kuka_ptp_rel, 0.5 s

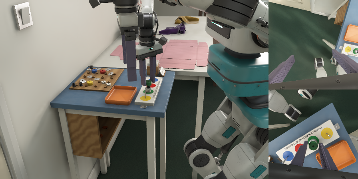R joints 117 32 -125 119 -77 63 137, 378 -134 67, 0 0 -100, 87 50 0, 38. L joints 118 33 -98 87 -67 98 -126, 481 166 258, 0 0 -100, 0 -100 0, 128. Torso joints 280. Base. Camera 544 917 561, -9 -89 -45, -99 12 -4

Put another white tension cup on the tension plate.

R: PTP_REL {A1 1.54, A2 1.51, A3 1.36, A4 -0.72, A5 2.30, A6 2.41, A7 -4.14}
R: GRIP(25.9)
L: PTP_REL {A1 0.05, A2 0.01, A3 0.02, A4 0.10, A5 0.02, A6 0.01, A7 0.09}
